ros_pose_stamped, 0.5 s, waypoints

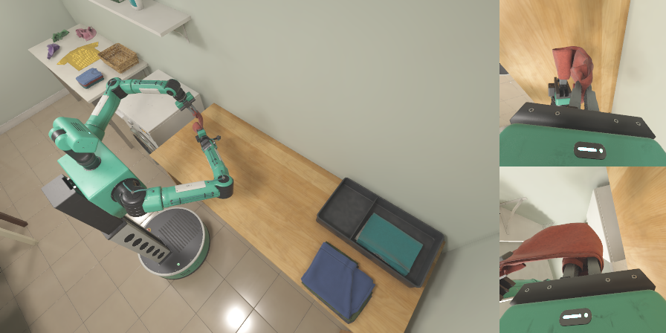R 640 55 239, 35 93 -13, -9 -11 -99, 16. L 663 59 374, 24 -24 -94, 90 -30 30, 7. Base. Camera 143 -981 1415, 35 41 -84, 66 -75 -8
right_pose: {position: {x: 0.6396, y: 0.0546, z: 0.2391}, orientation: {x: -0.737, y: 0.152, z: -0.105, w: 0.651}}
right_gripper: {position: 0.0164}
left_pose: {position: {x: 0.6632, y: 0.0594, z: 0.3741}, orientation: {x: 0.806, y: 0.567, z: 0.028, w: 0.168}}
left_gripper: {position: 0.0071}
base: {forward: 0.0000, left: 0.0000, turn_left: 0.000}

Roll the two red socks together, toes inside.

right_pose: {position: {x: 0.6402, y: 0.0550, z: 0.2390}, orientation: {x: -0.737, y: 0.152, z: -0.105, w: 0.651}}
right_gripper: {position: 0.0170}
left_pose: {position: {x: 0.6421, y: 0.0732, z: 0.3701}, orientation: {x: 0.804, y: 0.565, z: 0.036, w: 0.178}}
left_gripper: {position: 0.0072}
base: {forward: 0.0000, left: 0.0001, turn_left: 0.000}
